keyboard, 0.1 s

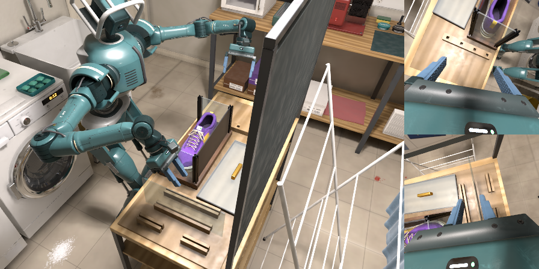R -53 800 638, 51 82 -25, -45 0 -89, 36. L 180 778 1236, -15 86 -48, -96 -1 27, 110. Base. Camera 1028, 2 69 73, 100 -2 0

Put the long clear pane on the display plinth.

R> d2 f16 s3
